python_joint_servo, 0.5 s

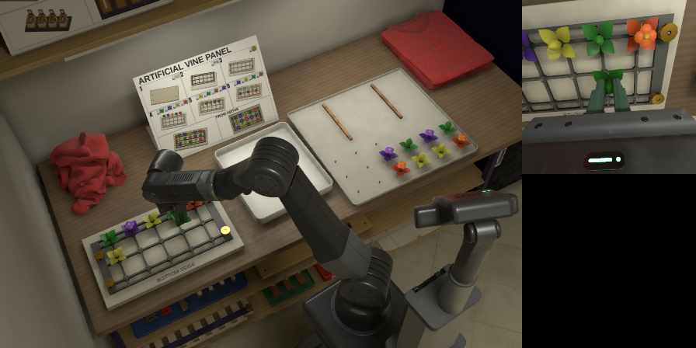R joints -39 40 73 0 67 45, 530 293 103, 0 -1 -100, -11 -99 1, 12. Torso joints 411. Base. Camera -439 561 1520, 53 -30 -79, -55 -84 -5
arm.servo_j([-0.678, 0.696, 1.279, -0.009, 1.168, 0.791])
arm.gripper.move(0.012)
torso.move(0.411)
base.move(0.000, 0.000, 0.000)

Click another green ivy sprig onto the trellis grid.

arm.servo_j([-0.814, 0.864, 0.970, -0.004, 1.306, 0.925])
arm.gripper.move(0.000)
